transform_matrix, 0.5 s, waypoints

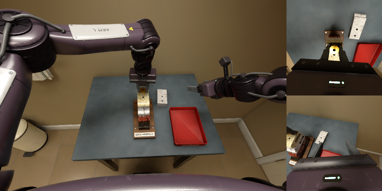R 497 -265 205, 67 23 -70, 32 -95 0, 78. L 523 -17 155, 0 0 -100, -8 -100 0, 29. Base. Head -2 53. Camera 130 -5 634, 60 -2 -80, -4 -100 0
right matrix: 0.668 0.322 0.671 0.497 0.225 -0.947 0.230 -0.265 0.710 -0.003 -0.705 0.205; gripper: 0.078
left matrix: 0.996 -0.084 0.000 0.523 -0.084 -0.996 0.000 -0.017 0.000 0.000 -1.000 0.155; gripper: 0.029
base: 0.000 0.000 0.000
head: -0.036 0.925

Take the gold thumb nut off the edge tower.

right matrix: 0.668 0.322 0.671 0.497 0.225 -0.947 0.230 -0.265 0.709 -0.003 -0.705 0.204
left matrix: 0.996 -0.084 -0.001 0.524 -0.084 -0.996 0.001 -0.017 -0.002 -0.001 -1.000 0.154; gripper: 0.042
